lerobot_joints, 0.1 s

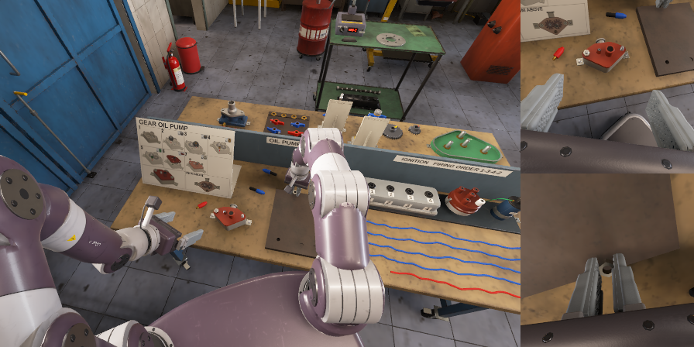R joints 18 67 23 61 0 28 21, 507 -335 45, 1 -1 -100, 62 78 0, 16. L joints 6 0 43 131 121 40 6, 358 94 283, 45 -51 -73, -75 -66 -1, 94. Torso joints 860. Base. Camera 15 -24 908, 58 -18 -79, -30 -95 0
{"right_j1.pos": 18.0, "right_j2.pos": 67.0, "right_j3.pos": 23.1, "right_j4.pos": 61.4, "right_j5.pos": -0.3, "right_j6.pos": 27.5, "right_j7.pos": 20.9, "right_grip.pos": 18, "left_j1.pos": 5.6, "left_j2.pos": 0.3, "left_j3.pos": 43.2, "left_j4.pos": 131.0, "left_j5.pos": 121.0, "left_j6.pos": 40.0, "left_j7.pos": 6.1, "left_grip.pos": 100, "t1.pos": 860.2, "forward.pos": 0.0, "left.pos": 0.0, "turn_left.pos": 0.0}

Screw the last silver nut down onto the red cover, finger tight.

{"right_j1.pos": 17.4, "right_j2.pos": 61.3, "right_j3.pos": 24.0, "right_j4.pos": 65.6, "right_j5.pos": 0.2, "right_j6.pos": 28.1, "right_j7.pos": 5.6, "right_grip.pos": 10, "left_j1.pos": 5.6, "left_j2.pos": 0.3, "left_j3.pos": 43.2, "left_j4.pos": 131.0, "left_j5.pos": 121.0, "left_j6.pos": 40.0, "left_j7.pos": 6.1, "left_grip.pos": 100, "t1.pos": 860.2, "forward.pos": 0.0, "left.pos": 0.2, "turn_left.pos": 0.0}
